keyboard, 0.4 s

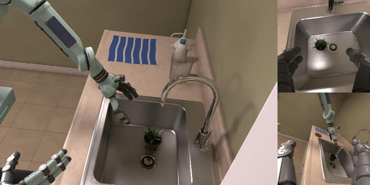R -245 680 456, 27 7 96, 90 -37 -23, 152, tips 0 -92 177, 15 90 178, -15 90 178. L 23 787 804, 64 77 -8, -14 0 -99, 130, tips 0 77 177, 15 -76 178, -15 -76 179. Camera 1055, 5 66 75, 100 -8 0

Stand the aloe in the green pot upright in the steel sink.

esc
